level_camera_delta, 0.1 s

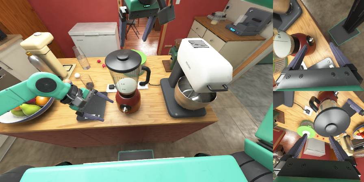R -10 152 350, -20 89 40, -89 0 -45, 80. L -141 390 185, 53 85 5, -39 29 -87, 80. Camera 1478, 0 80 60, 100 0 0

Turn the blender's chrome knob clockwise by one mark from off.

R500500500 L499530502500482493500
